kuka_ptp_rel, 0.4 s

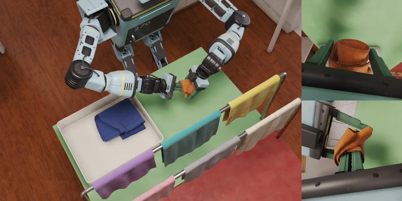R joints 126 43 -127 118 -46 1 -174, 467 -39 971, 24 83 -49, 44 -55 -71, 4. L joints 92 21 -71 92 89 -78 140, 476 -22 943, -13 -47 -87, 96 -28 0, 76. Torso joints 443. Base. Camera 1141 -568 2372, -43 22 -87, 52 85 -4

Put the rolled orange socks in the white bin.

R: GRIP(0.0)
L: PTP_REL {A1 -0.08, A2 0.23, A3 0.05, A4 0.21, A5 -0.11, A6 0.06, A7 0.32}
L: GRIP(68.4)
